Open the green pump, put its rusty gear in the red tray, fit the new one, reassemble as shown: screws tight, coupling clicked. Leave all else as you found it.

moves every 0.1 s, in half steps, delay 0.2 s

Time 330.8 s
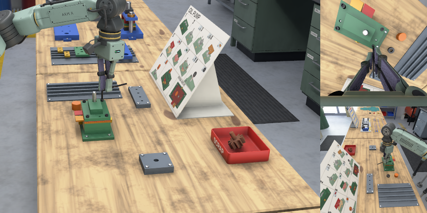C524 R467644604495600502452496588004e386609625

R499500484500608500500e500500500
R494500484500606500500e499510506
R493500486498610501500e491500504
R489500488498610501500e487504506
R486500490500610500500e482498505
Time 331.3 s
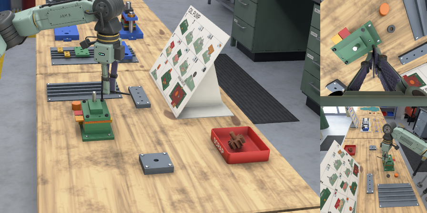C524 R467644600499600505541496591004e386610625

R484500494500610500500e480500506
R486498497500594500500e484504506
R498490501501516502500e494482494
R511484502501432502500e505460482
R516486506501390502500e506450477
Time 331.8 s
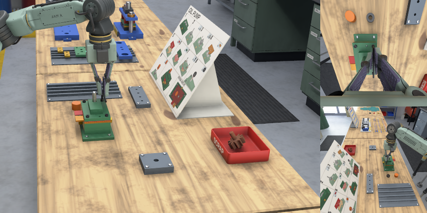C524 R463644598503600503599496515004e381611627

R514496510500384500500e503458479
R512500514500380500500e504474485
R508500516500384500500e508494494
R505500518502382499500e503490493
R502500518502384499500e502498499
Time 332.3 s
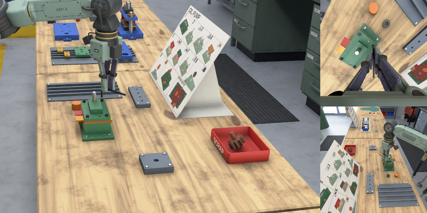C524 R467642600498600504539497592004e383601622

R497498517500380500500e496498501
R494500516499384498500e494506506
R491500516500384500500e486502504
R487500513500384500500e483500504
R484500508500380500500e479498504
